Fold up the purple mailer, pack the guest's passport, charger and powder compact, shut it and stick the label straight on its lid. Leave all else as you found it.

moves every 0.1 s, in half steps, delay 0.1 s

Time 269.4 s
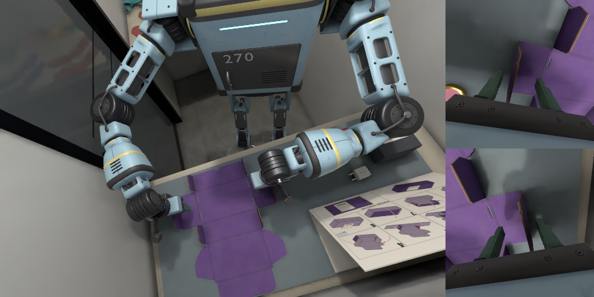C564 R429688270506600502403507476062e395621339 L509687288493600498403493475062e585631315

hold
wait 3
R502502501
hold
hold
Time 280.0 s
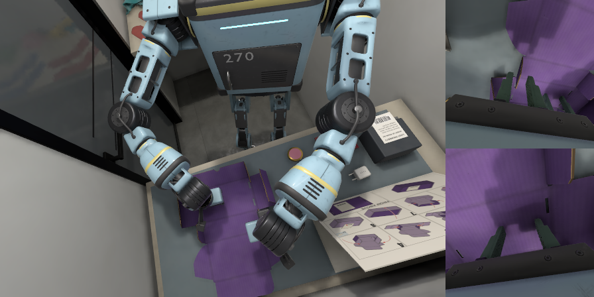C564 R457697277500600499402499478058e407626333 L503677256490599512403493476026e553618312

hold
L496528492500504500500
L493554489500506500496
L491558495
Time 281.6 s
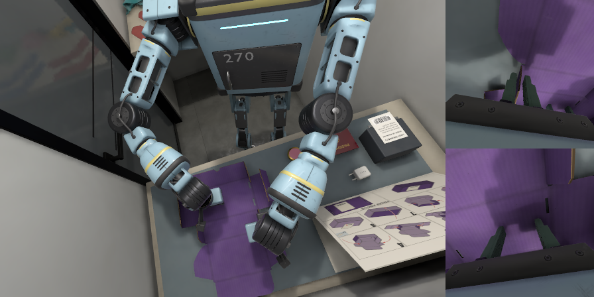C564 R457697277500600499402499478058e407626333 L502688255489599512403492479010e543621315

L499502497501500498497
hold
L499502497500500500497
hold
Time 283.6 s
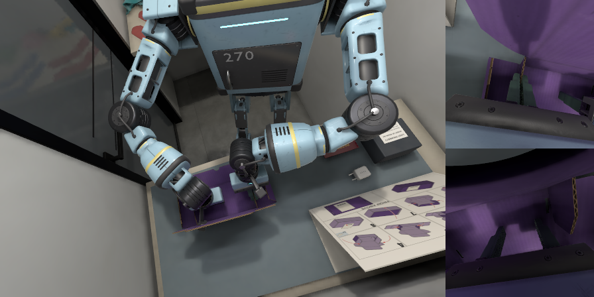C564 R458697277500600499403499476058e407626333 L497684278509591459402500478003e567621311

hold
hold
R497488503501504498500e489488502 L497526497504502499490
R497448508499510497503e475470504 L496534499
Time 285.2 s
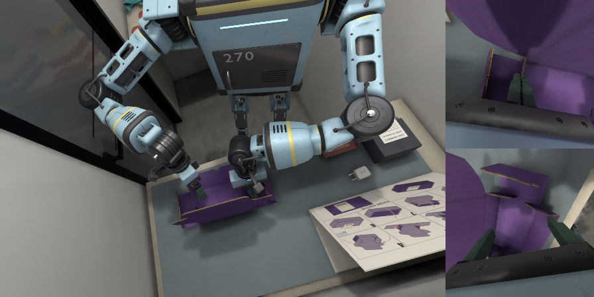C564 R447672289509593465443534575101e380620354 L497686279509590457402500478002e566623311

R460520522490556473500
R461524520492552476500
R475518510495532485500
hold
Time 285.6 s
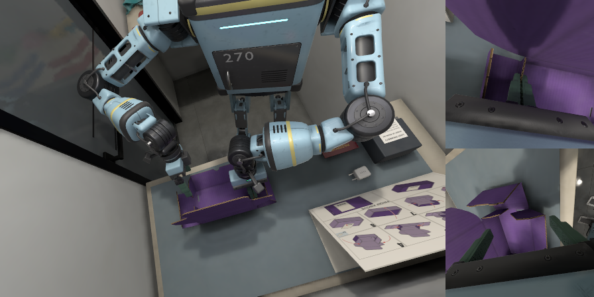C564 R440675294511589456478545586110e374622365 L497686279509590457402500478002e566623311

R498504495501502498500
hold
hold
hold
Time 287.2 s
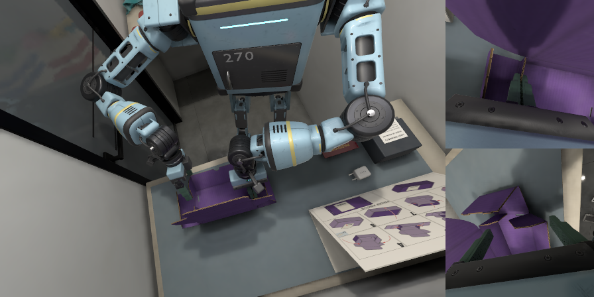C564 R440682290511589456480546587110e375625364 L497686279509590457402500478002e566623311

R504524470
R506502466
R508492460
R508498460
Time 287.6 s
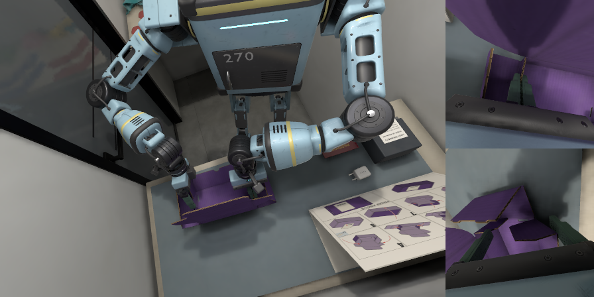C564 R441687285511589456480546587110e379628360 L496686279509590457402500478002e566623311

R503512473502500501500
R500524487504500501500
R499520496
hold
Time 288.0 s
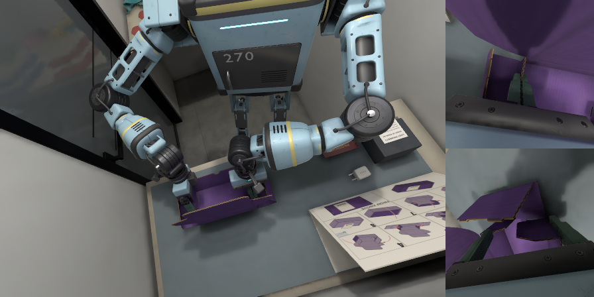C564 R442687280511589456479546587110e381629357 L497686279509590457402500478002e566623311

R499518497
hold
R499516497508500501497
R499514497516500503500
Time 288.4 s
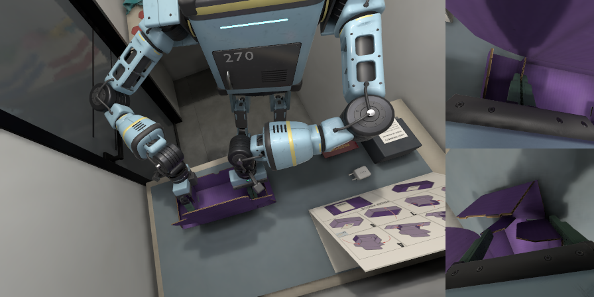C564 R442688280511588455480547586110e381629357 L497686279509590457402500478002e566623311

R499510497526500505493
R499506496533500508500
R499506496536500506491e531484454
R501508492536500506500
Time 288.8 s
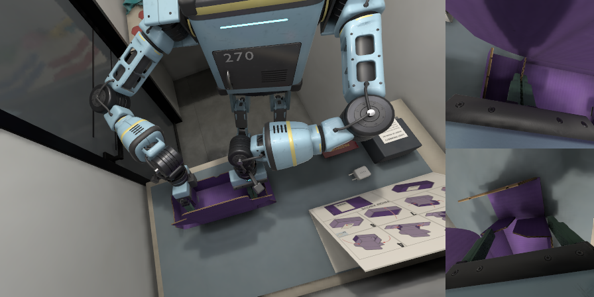C564 R442686279508593464479537591102e384628353 L497686279509590457402500478002e566623311

R500510494534500506494
R502514494528500506500
R502516494524500504500 L500530494506502500522
L498524493
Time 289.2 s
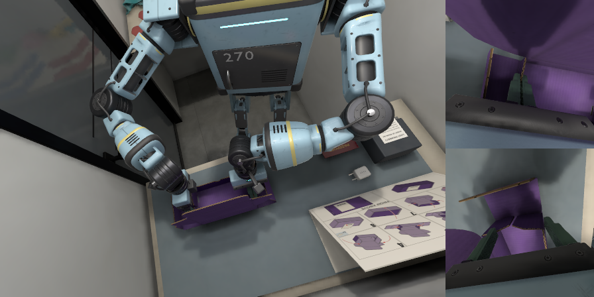C564 R442684279504598481478520595090e389625346 L496686279509590458402500478002e566623311

L498498493504502501518
L497452509
L498428525502500501516e509462493
L502430524508500503500e513462492
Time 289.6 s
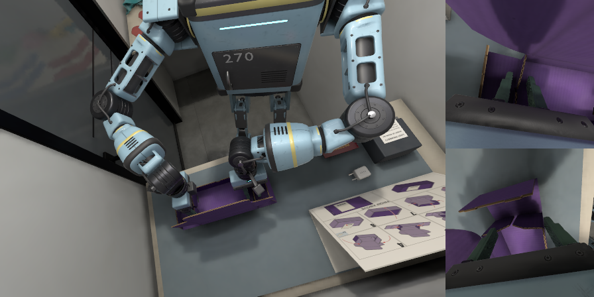C564 R442683278504599484478516596090e390624344 L496684280508591460402500479028e567622311

L511446512515500505526e525472494
L524466498523500508500
L532478488526498509534
L535486485528498512500
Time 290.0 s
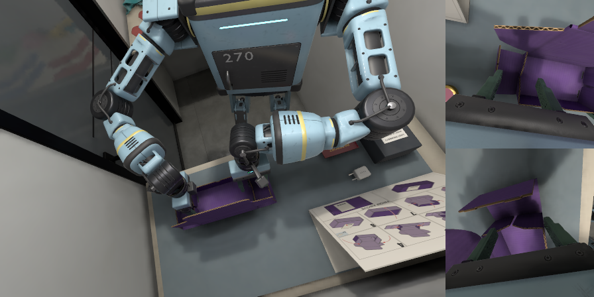C564 R442683278504599484478516596090e390624344 L499671284504595468402498479068e573616309

L531488484526498511500
L519494488517500506500
L506500494
hold
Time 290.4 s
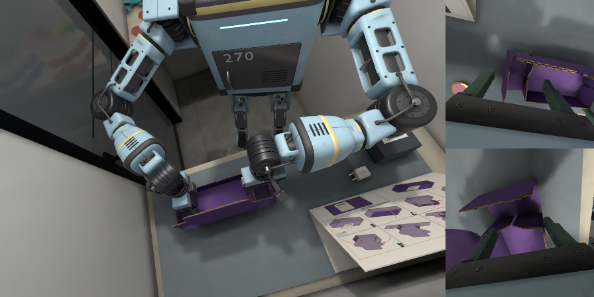C564 R442683278504599484478516596090e390624344 L505668282497599485403494478092e581616310

hold
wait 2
L500506494
hold
hold
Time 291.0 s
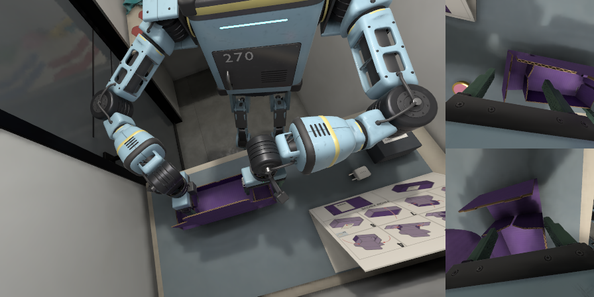C564 R443683278504599484478516596090e390624344 L505668282498599485403494478092e581616310

hold
L499536496502498501500
L499568496
L499582497
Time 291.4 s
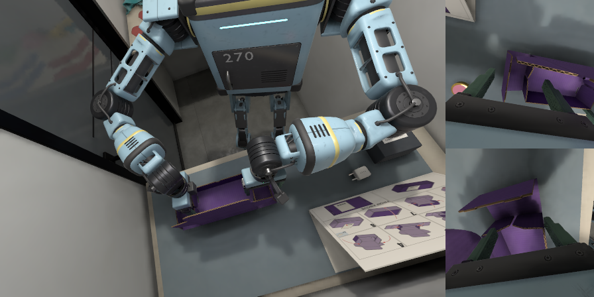C564 R443683278504599484478516596090e390624344 L505670282498599485403494477092e581617310

L498578495500498500497e493532508
L497578497e491530507
L497572497
L491542495498500506500
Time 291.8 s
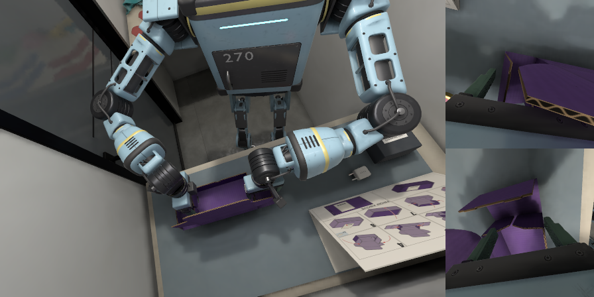C564 R443683278504599484478516596090e390624344 L505689281498599485403494476089e579627312

L486506493498500512500
L484484492497500516500
L487478493495498520500
L486472491487498519500
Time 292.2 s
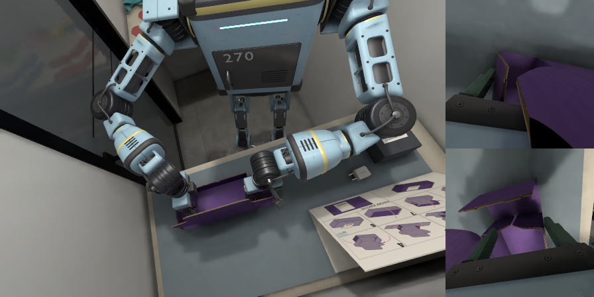C564 R443683278504599484478516596090e390624344 L503691281491598483404487476089e580628313

L481468489479496518500
L476468489475494517500
L474470491474494518500
L472474490474494518500
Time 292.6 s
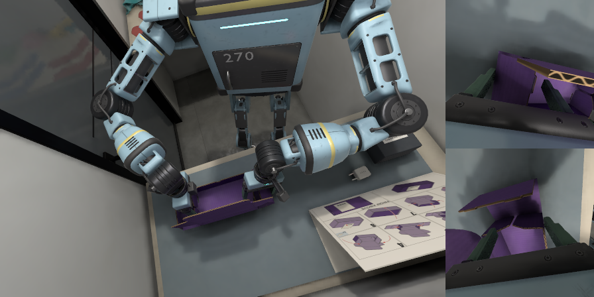C564 R443683278504599484478516596090e390624344 L499683279478592467408470476089e586628314

L472476490474492518500e503506503
L474478491477492517500
R499524502510500501500 L477482492479492518500
L481486493479490518500
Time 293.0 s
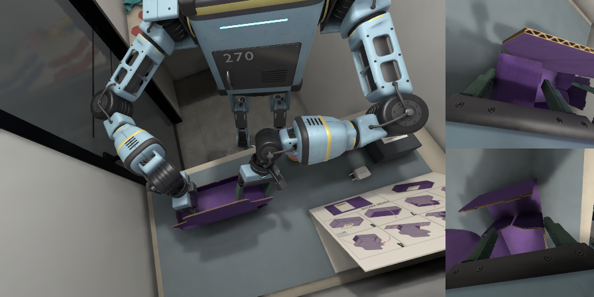C564 R442683278504599484477516596090e390624344 L494677278470581449414454479089e587630315

L483488494479488516500
L481490493479488516500
L483496494482490515483
L495504496488494509500
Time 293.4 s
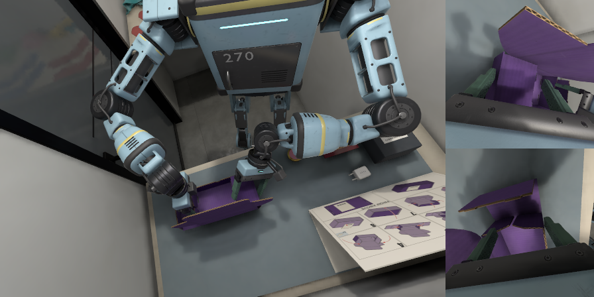C564 R442683278504599484477516596090e390624344 L491675278466569436421443480089e586635316

L507512498496498505471
L506514500e514502503
L503516499500502500500
L499518496505502487500
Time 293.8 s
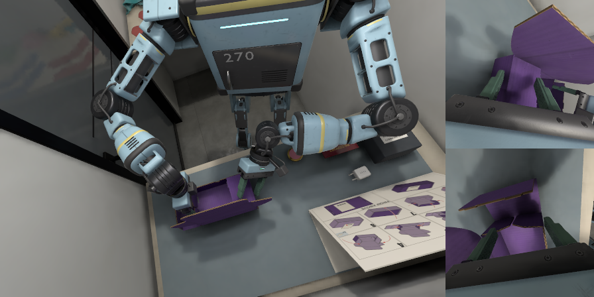C564 R442683278503599484477516596090e390624344 L492676278466564432424439481059e588637318

L496522494507500475496
L496522494508500471500
L493524495509502469495
L496526494510502467500
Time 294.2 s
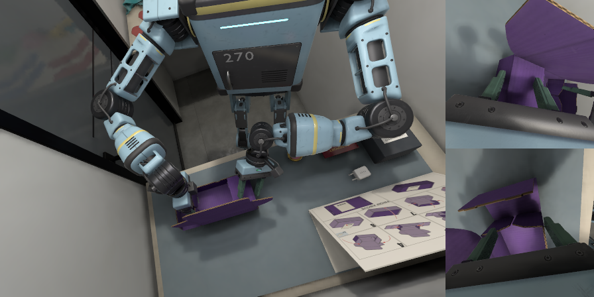C564 R443683278504599484477516596090e390624344 L492679278478572435414454478051e580634315

L496526494509502469494e451484489
L498524495508500471500e456484493
L498524495509500474492
L501522496509502474500
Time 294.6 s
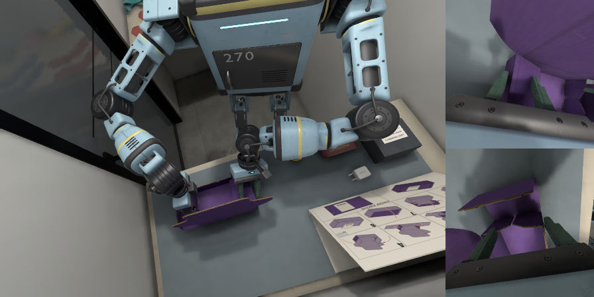C564 R443683278504599484477516596090e390624344 L492682278494579438406474476045e572631313

L499524497509502476497
L499528496507500475500
L499534496507500479500
L501540496505502487500
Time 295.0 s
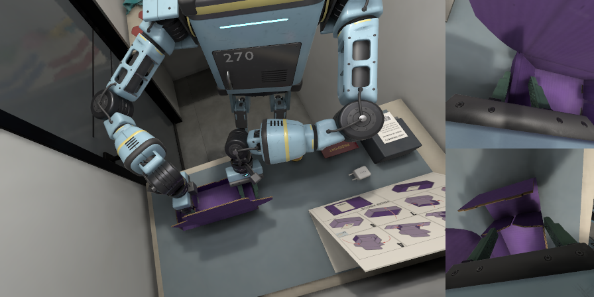C564 R443683278504599485477516596090e390624344 L493685278510581443403494475035e564630314

L501540496
L503526497
L505512498502500501486
L507502498
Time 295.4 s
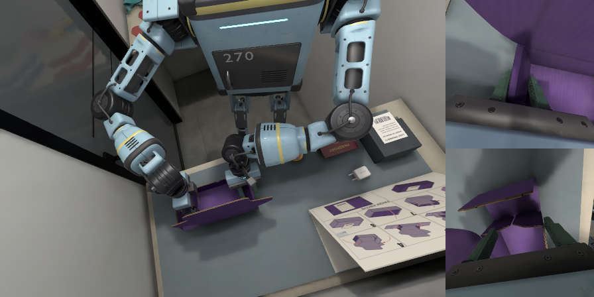C564 R443683278504599485477516596090e390624344 L493691278514582444403500476035e561632315

L507496498502500501490
L511498500503500499490
L513498500501500496490e508490494
L513500500501500496490
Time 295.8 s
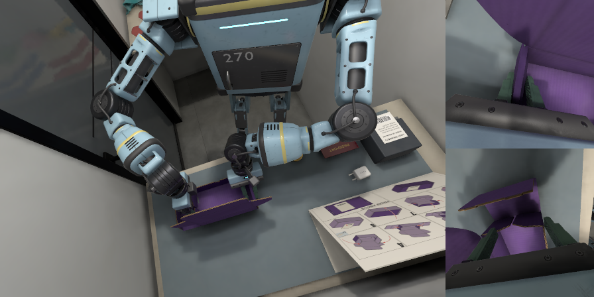C564 R442683278504599485478516596090e390624344 L495691279512582444403498476022e563632314

L509502499501500496491
L507502498502500494492
L503502497
L501500498
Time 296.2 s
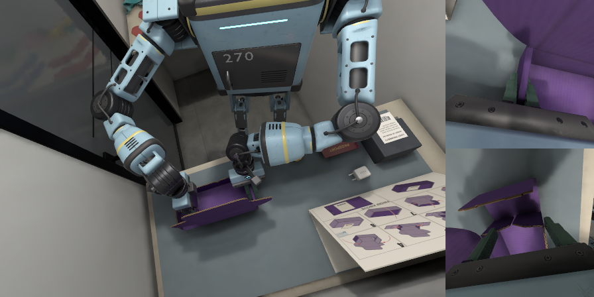C564 R443683278504599485478516596090e390624344 L496691279513582444403499475010e564631314

hold
L501504498500502500497
L499516496500502500497
L498528493
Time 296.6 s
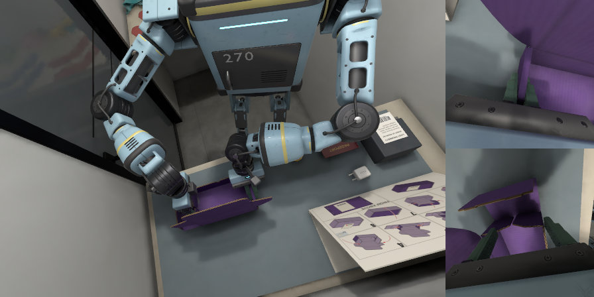C564 R443683278504599485478516596090e390624344 L496691279514582444403500475009e564632314

L496534492
L496544492
L496548492
L498544493502502501510
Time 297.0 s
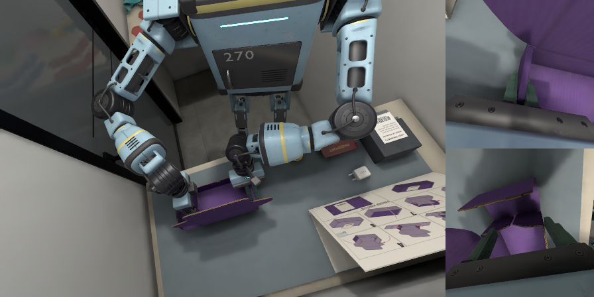C564 R443683278504599484478516596090e391624344 L496692279515582444403500475010e563632315

L496544492502502501504
hold
L500536489
L502536488
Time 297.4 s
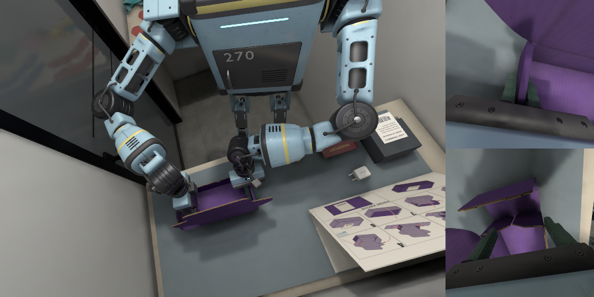C564 R443683278504599484478516596090e391624344 L496694279512584447403499476014e564633315

hold
hold
R491484507508498501505 L505528487
R483446511508496501503 L505524485
R482428504504490501500 L505522485
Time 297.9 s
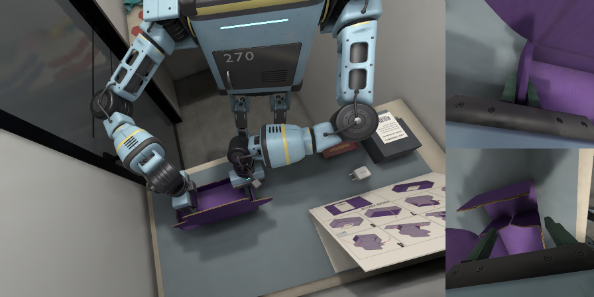C564 R441678279504599487476514596093e389622345 L496694279512585448403499476014e564634314

R485446499503482503500
R490474492501474503500
R492494487501468504500
R495504483499466504500e502488494
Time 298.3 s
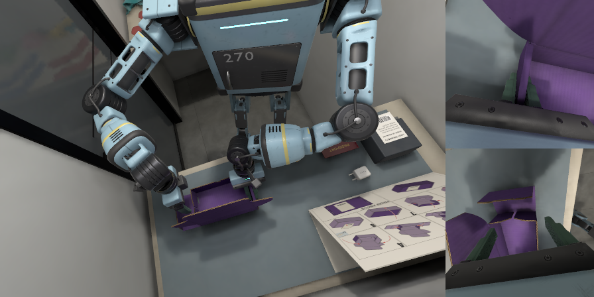C564 R439670279504599487462513592093e388618345 L496694279512584447403499476014e564633315

R497504484499466504500
R495504483499464504500
R495504483499464504500
R495504483499464502500
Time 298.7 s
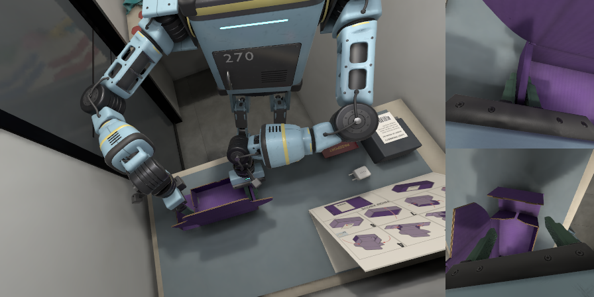C564 R439669276504599487439513578093e388617344 L496694279512584447403499476014e564633315

R495504483499464502500
R497504484497464503500
R497504484497466503500
R497504484499466504500
